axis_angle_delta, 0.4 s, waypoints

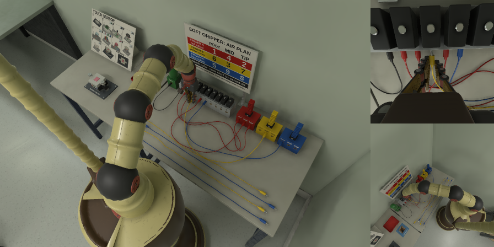R 586 428 901, 1 0 -100, 32 -95 1, 12. Base. Camera 109 -364 2135, 24 47 -85, 81 -57 -9

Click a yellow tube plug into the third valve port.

position: 1.4 0.5 0.1; rotation: 0.32 -0.76 0.57 0.1; gripper: 0.0
base: 0.0 0.0 0.0
